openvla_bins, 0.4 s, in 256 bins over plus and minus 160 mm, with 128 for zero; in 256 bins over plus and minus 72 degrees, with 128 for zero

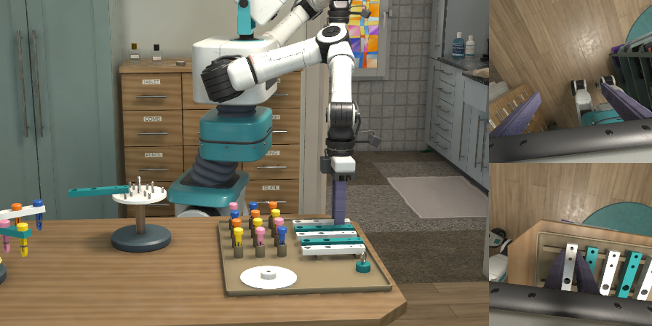R 225 139 1791, 0 97 26, 7 26 -96, 20. L 289 -272 2325, 0 97 25, -20 25 -95, 128. Base. Camera 620, 0 -97 -25

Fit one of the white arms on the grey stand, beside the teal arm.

124 105 121 128 132 129 1 128 128 128 128 128 128 255 128 128 128
